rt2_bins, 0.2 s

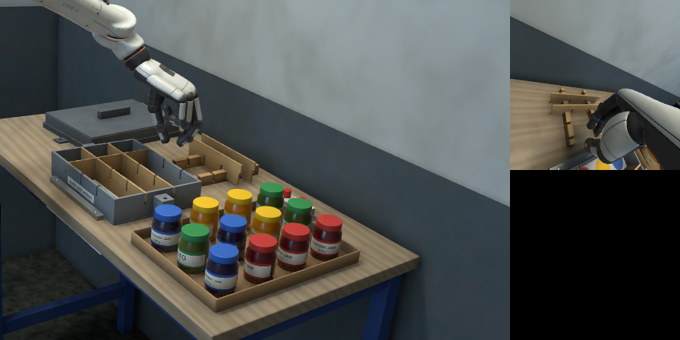R 682 142 98, 5 -5 -100, 85 -52 7, 17, tips 21 47 177, 34 86 178, 9 86 178, -14 57 94, -31 55 85. Base. Camera 9 -1335 690, 49 79 -38, 87 -48 12

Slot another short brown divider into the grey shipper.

0 151 127 127 128 128 159 223 128 128 128 128 128 128 128 128 128 128 128 128 128 128 128 128 128 128
